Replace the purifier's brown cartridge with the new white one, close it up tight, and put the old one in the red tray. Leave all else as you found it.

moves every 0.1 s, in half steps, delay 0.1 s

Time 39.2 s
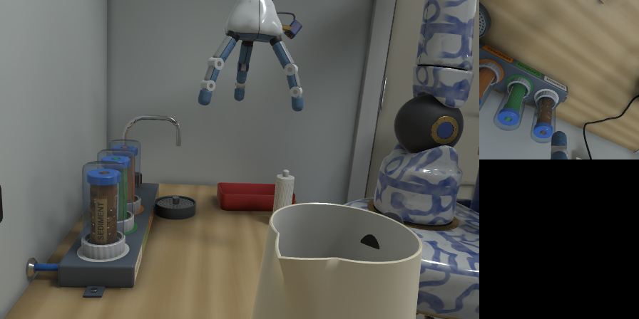C513 R502508410501600500515499401142t500418647i571541647m429541647e581431425

hold
R496502498t500506500i495497500m505497500
R488504492501500502500t500512500i490494500m510494500
R478508487t500511500i490494500m510494500
R469510482t500509499i491495499m509495499
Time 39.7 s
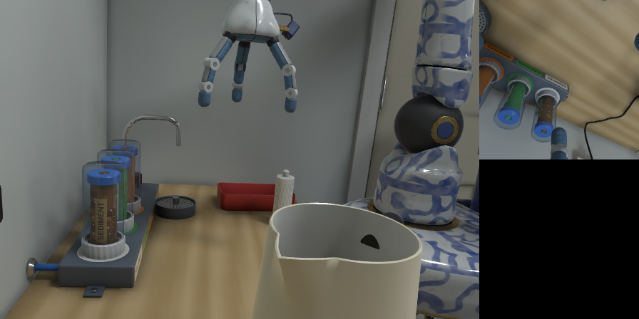C513 R500510409500600500515500401125t500429647i561535647m439535647e579431425

R462512478t500506500i491495500m509495500
R458514476t500505500i490495500m510495500
R455516476498518501500t500506500i490494500m510494500
R454516474498548501500t500507500i490494500m510494500
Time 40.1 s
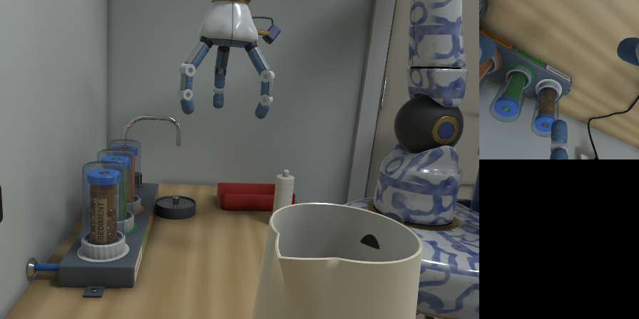C513 R490513404500600500509500400103t500437647i550529647m450529647e568433423

R455516473498574501500t500508500i496498500m504498500
R456516474498590501500t500508500i497498500m503498500
R455514476498600501500t500508500i498499500m502499500
R454516474498602501500t500509500i482490497m518490497
